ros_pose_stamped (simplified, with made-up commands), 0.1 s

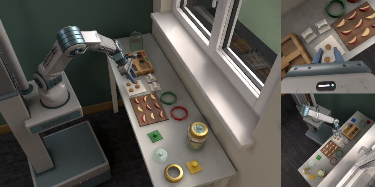R 500 -110 76, 36 -30 -88, -63 -78 1, 38. Base. Camera 26 -1118 1079, 32 63 -71, 89 -46 -1
pose: {position: {x: 0.5003, y: -0.1095, z: 0.0764}, orientation: {x: 0.915, y: -0.321, z: 0.228, w: 0.083}}
gripper: {position: 0.0377}
base: {forward: 0.0000, left: 0.0000, turn_left: 0.000}

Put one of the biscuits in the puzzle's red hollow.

pose: {position: {x: 0.5074, y: -0.1155, z: 0.0523}, orientation: {x: 0.916, y: -0.321, z: 0.228, w: 0.083}}
